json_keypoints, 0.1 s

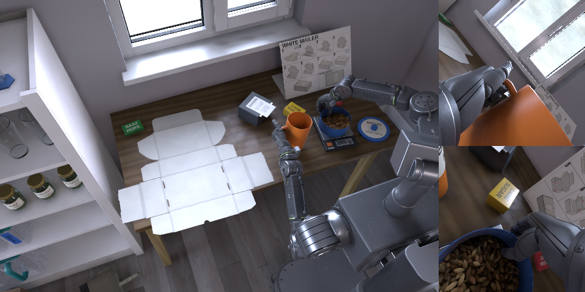R 637 -188 54, -25 -6 -97, 90 34 -26, 26, tips 13 20 104, 18 59 105, 4 59 105, -10 59 102, -23 61 92. L 593 35 132, 68 -72 13, -72 -69 -7, 0, tips 45 -84 65, 19 -38 47, 4 -37 44, -10 -35 39, -24 -36 47. Base. Camera -175 559 1261, 55 -16 -82, -33 -94 -3
{"right": {"points": [667.1, -180.0, 169.4, 615.7, -195.4, 59.6, 657.6, -179.6, 47.6], "thumb": [12.6, 19.6, 104.4], "index": [17.6, 58.6, 105.3], "middle": [3.6, 58.8, 105.3], "ring": [-10.3, 59.1, 102.3], "little": [-23.4, 61.2, 91.9]}, "left": {"points": [511.4, 121.8, 116.8, 585.6, 28.1, 131.1, 600.0, 41.9, 132.5], "thumb": [45.3, -83.7, 65.4], "index": [19.1, -38.0, 46.9], "middle": [4.2, -37.0, 44.1], "ring": [-10.5, -35.3, 39.5], "little": [-24.0, -36.3, 46.6]}, "base": [0.0, 0.0, 0.000]}

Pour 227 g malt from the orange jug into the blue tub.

{"right": {"points": [667.6, -180.1, 169.5, 619.4, -194.2, 58.8, 655.0, -180.8, 48.6], "thumb": [12.6, 24.7, 104.4], "index": [17.6, 53.6, 105.3], "middle": [3.6, 53.8, 105.3], "ring": [-10.3, 54.1, 102.3], "little": [-23.4, 56.2, 91.9]}, "left": {"points": [511.2, 121.7, 117.3, 585.5, 28.0, 131.7, 599.9, 41.8, 133.0], "thumb": [45.9, -83.8, 65.4], "index": [19.6, -39.1, 47.4], "middle": [4.1, -39.1, 44.9], "ring": [-10.6, -36.7, 39.4], "little": [-24.1, -36.7, 46.8]}}
